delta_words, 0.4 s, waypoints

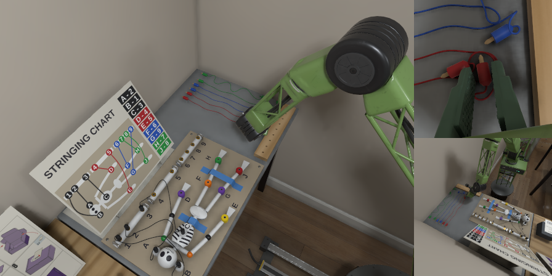R 205 969 796, 22 77 61, 94 0 -34, 21. Base. Camera 979, 0 80 60, 100 0 0

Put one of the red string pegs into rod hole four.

R down 4 close 1 B500500500
